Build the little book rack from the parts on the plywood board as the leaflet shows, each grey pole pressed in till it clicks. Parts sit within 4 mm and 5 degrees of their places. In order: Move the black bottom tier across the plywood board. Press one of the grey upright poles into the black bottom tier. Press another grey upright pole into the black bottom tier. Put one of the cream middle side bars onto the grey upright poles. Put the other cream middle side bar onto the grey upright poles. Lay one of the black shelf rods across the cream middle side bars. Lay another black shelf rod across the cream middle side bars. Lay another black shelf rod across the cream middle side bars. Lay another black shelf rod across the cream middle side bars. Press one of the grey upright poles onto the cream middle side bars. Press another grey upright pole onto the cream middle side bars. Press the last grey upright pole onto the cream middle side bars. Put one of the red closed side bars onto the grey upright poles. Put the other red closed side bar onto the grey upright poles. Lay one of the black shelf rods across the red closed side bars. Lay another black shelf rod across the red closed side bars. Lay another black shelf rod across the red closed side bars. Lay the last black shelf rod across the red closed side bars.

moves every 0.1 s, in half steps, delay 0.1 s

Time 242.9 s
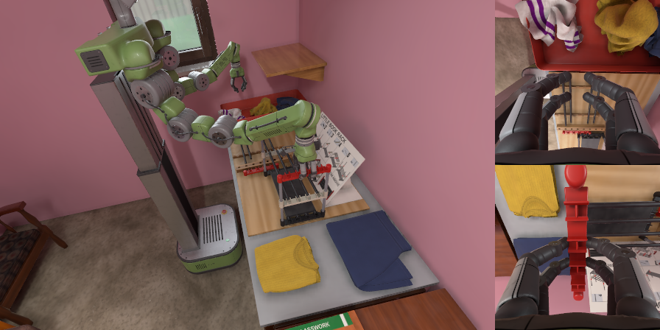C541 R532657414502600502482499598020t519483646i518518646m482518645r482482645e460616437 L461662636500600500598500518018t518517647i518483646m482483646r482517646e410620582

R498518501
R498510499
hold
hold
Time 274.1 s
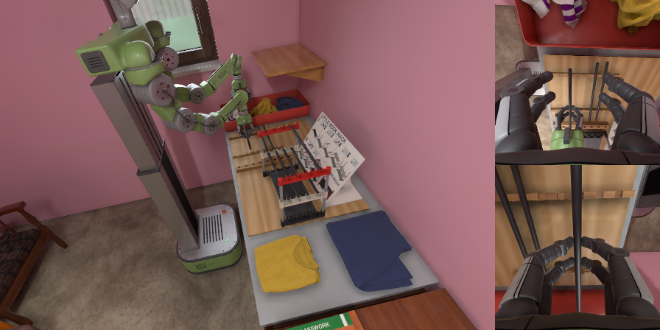C541 R468705564500600501402500482006t519490646i518511646m482511646r482489646e427642499 L464673614501600501598498519074t518545647i518455647m482455646r482545646e404633569

R524392476499500498500
R530396469499500498500
R535398464499500498500
R543402460497500495500
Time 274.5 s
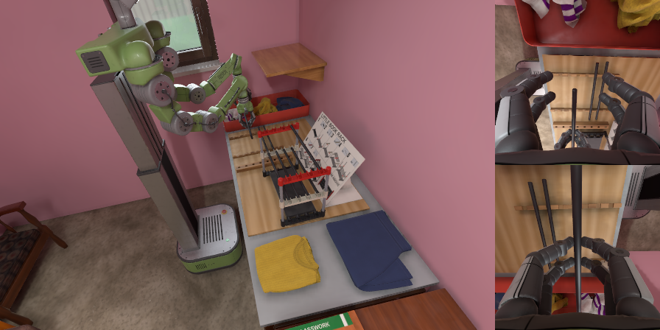C541 R473686560502600501402502482006t519490646i518511646m482511646r482489646e428638497 L465673614501600501598498519074t518545647i518455647m482455646r482545646e404633569

R546406455497498495500
R550412450497498495500
R553418445497498495500
R557422439498500493500
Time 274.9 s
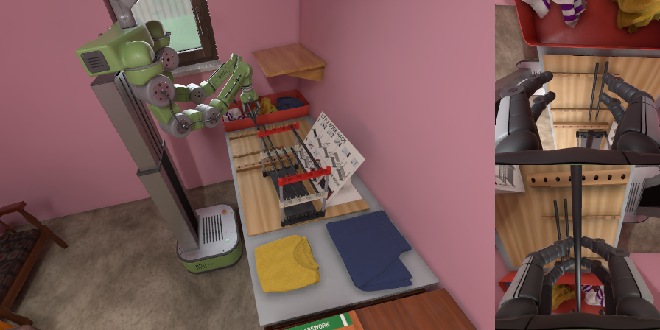C541 R484664550506600500402506481006t519490646i518511646m482511646r482489646e432630495 L465673614501600501598498519074t518545647i518455647m482455646r482545646e404633569

R558426435500500494500
R555430431500498494500
R554436426499498496500
R554442420498500493500
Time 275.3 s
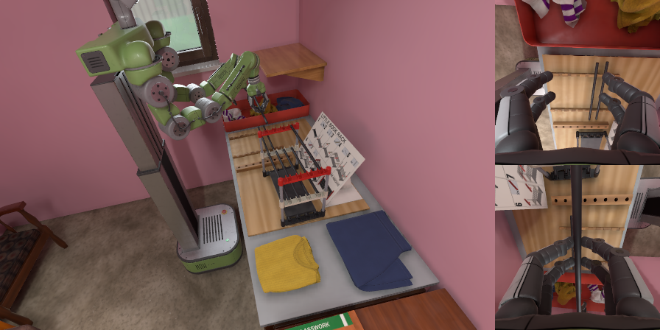C541 R496650537510599501402510480006t519490646i518511646m482511646r482489646e437620491 L465673614501600501598498519074t518545647i518455647m482455646r482545646e404633569

R551450415
R549458408499500496500
R548464406499498496500
R545474401499498496500
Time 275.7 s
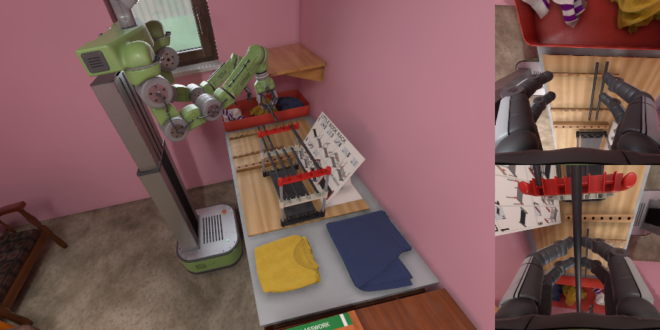C541 R508640520514599500403513480006t519490646i518511646m482511646r482489646e440613483 L465673614502600501598498519074t518545647i518455647m482455646r482545646e404633569

R542482398499500496500
R538492396
R536498396499500496500
R533508393
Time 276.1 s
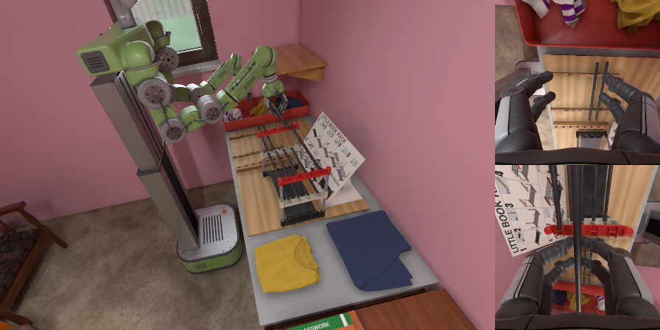C541 R517637499516599500403515480006t519490646i518511646m482511646r482489646e443611475 L465673614502600501598498519074t518545647i518455647m482455646r482545646e404633569

R528514394
R526520393
R526522395
R525526397499500498500
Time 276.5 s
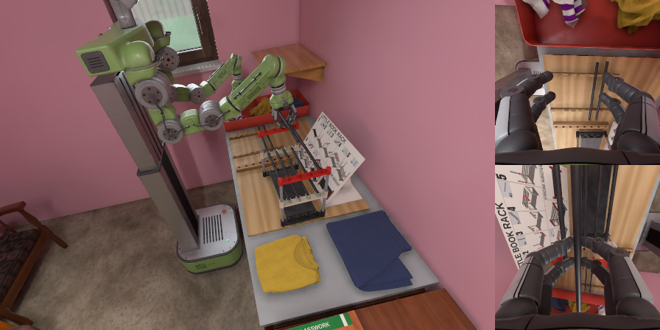C541 R523641477517599500404516479006t519490646i518511646m482511646r482489646e445614466 L465673614502600501598498519074t518545647i518455647m482455646r482545646e404633569

R524526401
R518528414
R514528429
R509528455
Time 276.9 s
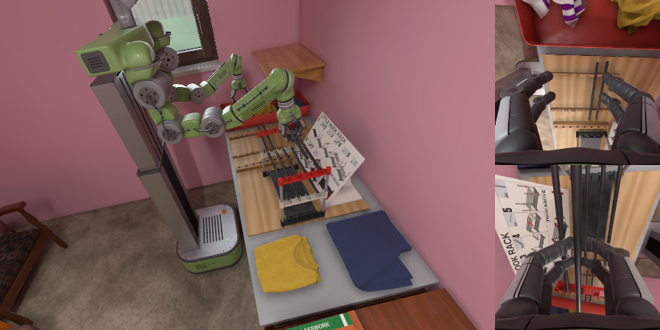C541 R529647458517598500404517479006t519490646i518511646m482511646r482489646e447617458 L465673613502600501598498519074t518545647i518455647m482455646r482545646e404633569

R503528474
R498518491
hold
R498498501
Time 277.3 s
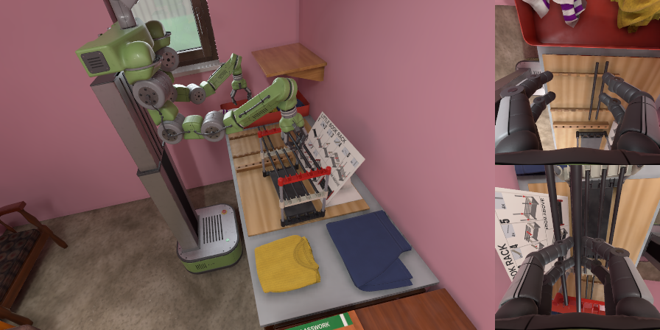C541 R530651453518598500404517479006t519490646i518511646m482511646r482489646e448620455 L465673613501600501598498519074t518545647i518455647m482455646r482545646e404633569

hold
R498500499
R496506499
R496510501499500498500
R495514503
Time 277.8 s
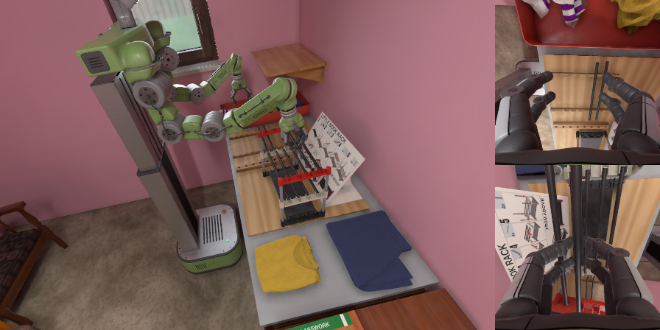C541 R530652453518598500404517479006t519490646i518511646m482511646r482489646e448621456 L465673613501600501598498519074t518545647i518455647m482455646r482545646e404633569

R495512503
R496508505
R496506505
R497506503502500501500
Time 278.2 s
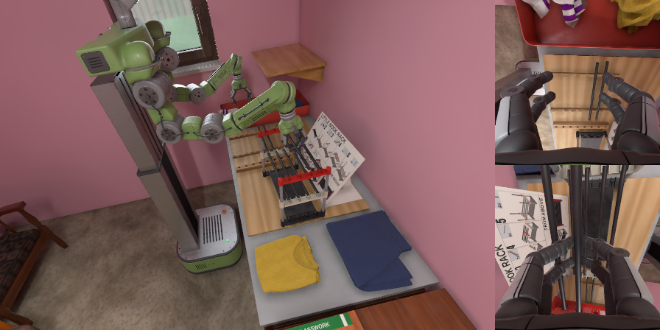C541 R529655454519598499404518479006t519490646i518511646m482511646r482489646e446623456 L465673613501600501598498519074t518545647i518455647m482455646r482545646e404633569

R498508499504500501500
R499510498506500502500
R497512497506500502500
hold
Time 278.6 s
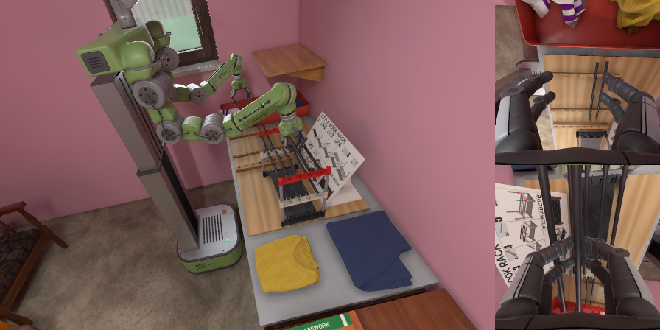C541 R529657454518598501404518479006t519490646i518511646m482511646r482489646e447624456 L465673613501600501598498519074t518545647i518455647m482455646r482545646e404633569

R498502499
hold
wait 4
R496498501
hold
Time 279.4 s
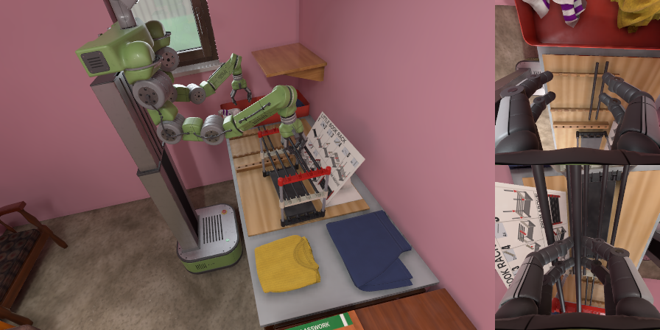C541 R529658454517598503404518480006t519490646i518511646m482511646r482489646e447624455 L465673613501600501598498519074t518545647i518455647m482455646r482545646e404633569

hold
hold
Rt500507497i500490496m500491497r500510496 L501506484501498498500t500494500i500506500m500506500r500494500
Rt500499500i500499500m500499500r500501500 L506518466503498497500t500489500i500511500m500512500r500488500
R496496499i500501500m500501500r500499500 L520540452t500488500i500512500m500512500r500488500
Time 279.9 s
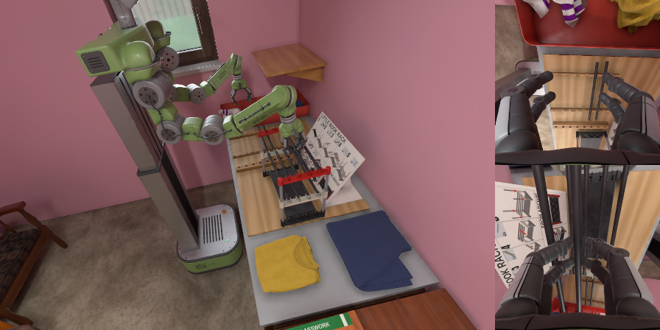C541 R529658454517598503404518480006t519489646i518512647m482511646r482489646e446625455 L465673612502600501598498519071t518544647i518456647m482456646r482544646e403633569

R497492497t500499500i500501500m500501500r500499500 L537558444t500488500i500512500m500512500r500488500
R497476497t500499499i500502499m500502499r500499499 L546572440t500488500i500512500m500511500r500488500
R496456493t500498499i500503499m500503499r500498499 L550576442498500499500t500488500i500512500m500511500r500489500
R487440473t500496500i500504500m500503500r500497500 L549576439498500499500t500489500i500512500m500511500r500489500
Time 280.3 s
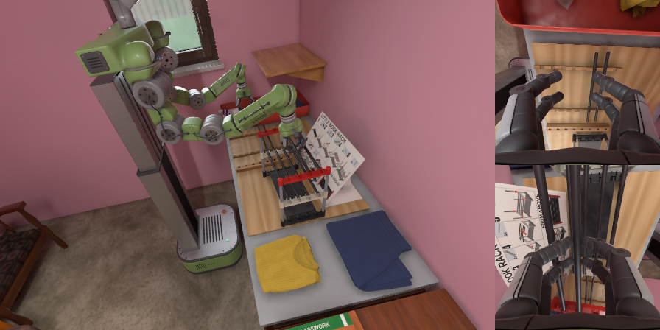C541 R529656454517598503404518480011t519487647i518513647m482513646r482487647e447623455 L472685602502600503598497520041t518528647i518470647m482471646r482529646e404640565

R476434447499500502500 L549574439t500495500i500505500m500504500r500496500
R465446419r500498500 L547574438t500497500i500505500m500504500r500496500
R457464402m500501500 L546572440t500498499i500503499
R456482394499500504500r500499500 L541566445498500499500t500493498i500509497m500508498r500492498
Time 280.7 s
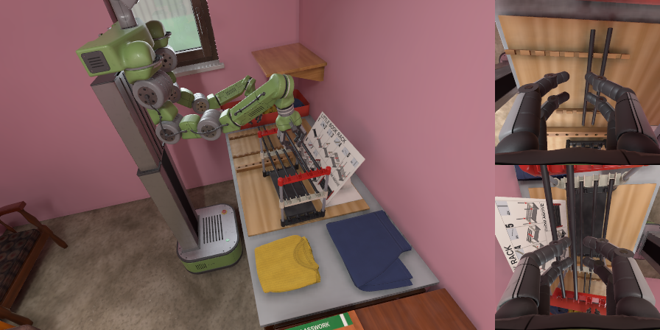C541 R525644444517598503404517480018t519483647i518517647m482516646r482484646e445616451 L482701589501600502598498520022t518518647i518480647m482479646r482520646e409646563

R454492393 L537558452t500499500i500501500m500500501r500500501
R451502394499500504500 L529546465t500496499i500506498m500506498r500494498
R445512401498500506500 L522532475t500503501i500497502m500499501r500501501
R434522412498500508500 L510516486
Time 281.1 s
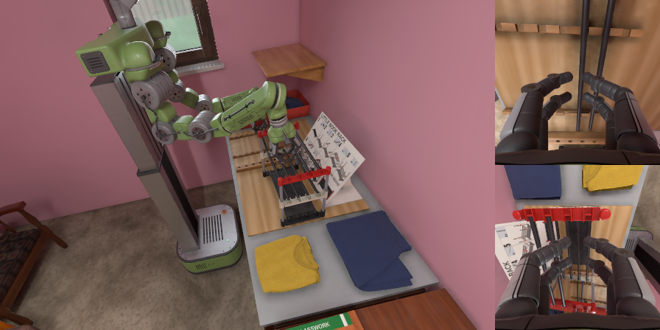C541 R516642422515599503403516480018t519483647i518517647m482517646r482483646e440613443 L490713579501600501598499519013t518514646i518485645m482483646r482516646e414648562

R423534426498500508500
R415548449497500510500e457530496 Le500498500
R411560468497500512500e452534509 L497498503t500501500
R414572488496500513500
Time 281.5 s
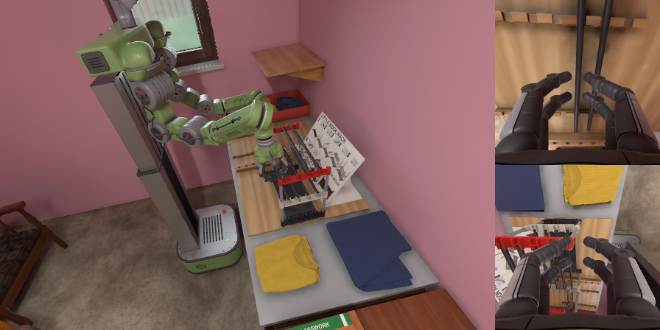C541 R503648407511599502403511480018t519483647i518517647m482517646r482483646e432616440 L492716577501600501598498520017t518517646i518483647m482483646r482517646e415648561

R420578498498500514500
R436580505499500510500
R455576504498500508500
R477564502
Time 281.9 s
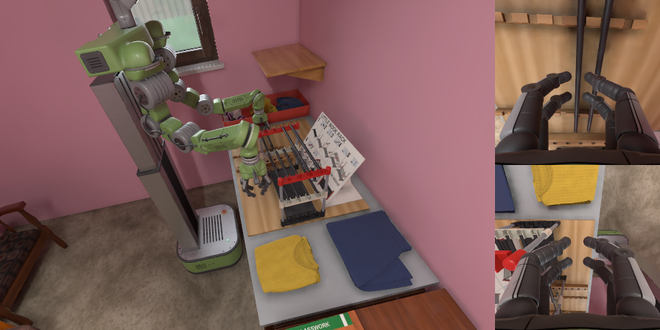C541 R485665404502600501402502479018t519483647i518517647m482517646r482483646e422624444 L492716578502600501598498520018t518517646i518483647m482483646r482517647e416647561

R489548501
R496526501
R498508501
hold
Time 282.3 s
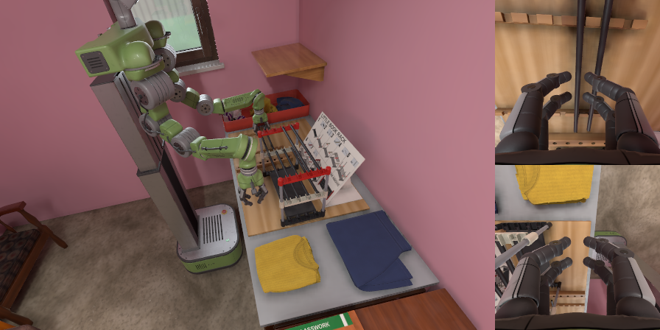C541 R482676404500600500402500479018t519483647i518517647m482517646r482483646e419630446 L492716577502600501598498520018t518517646i518483647m482483646r482517647e416647561

hold
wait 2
L497500503
R498498501
hold
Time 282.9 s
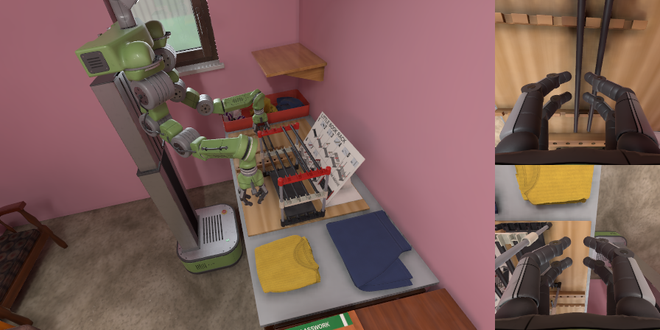C541 R482676404500600500402500479018t519483647i518517647m482517646r482483646e419630446 L492716578502600501598498520018t518517646i518483647m482483646r482517647e416647561

hold
L502510501499502502500
L504524499499504504500
L502538499
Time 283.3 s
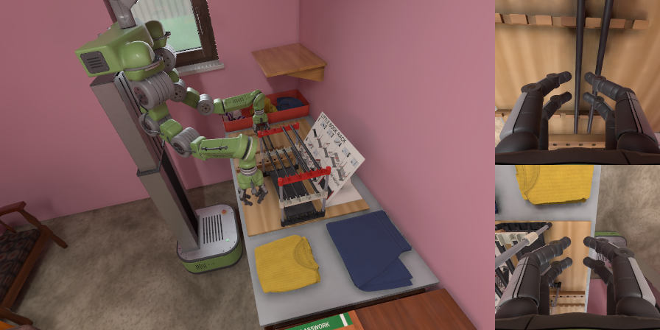C541 R482675404500600500402500479018t519483647i518517647m482517646r482483646e419630446 L492717578501600501598499519018t518517646i518483647m482483646r482517647e416647561

L501544498
L498540499
L496528501
L498514501
